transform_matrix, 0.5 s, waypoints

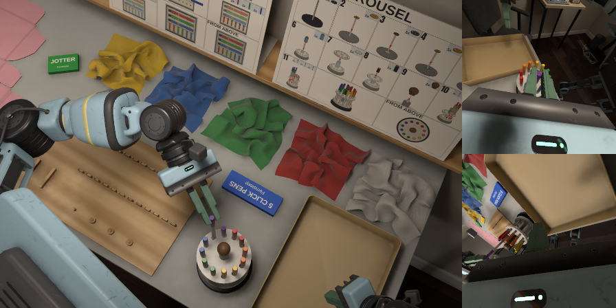R 625 -159 169, -10 51 -86, -11 -86 -50, 0. L 520 100 249, -12 -86 -50, -99 13 1, 10. Base. Camera 380 -150 1163, 25 33 -91, 80 -60 0
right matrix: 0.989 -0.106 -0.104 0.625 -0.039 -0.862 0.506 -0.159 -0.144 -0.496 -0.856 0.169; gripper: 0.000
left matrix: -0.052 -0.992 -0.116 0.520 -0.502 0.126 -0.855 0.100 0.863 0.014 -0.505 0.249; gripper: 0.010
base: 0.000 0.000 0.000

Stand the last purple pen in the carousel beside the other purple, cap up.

right matrix: 0.989 -0.106 -0.104 0.626 -0.039 -0.862 0.506 -0.159 -0.144 -0.496 -0.856 0.169
left matrix: -0.062 -0.992 -0.110 0.519 -0.529 0.126 -0.840 0.097 0.847 0.006 -0.532 0.223; gripper: 0.000
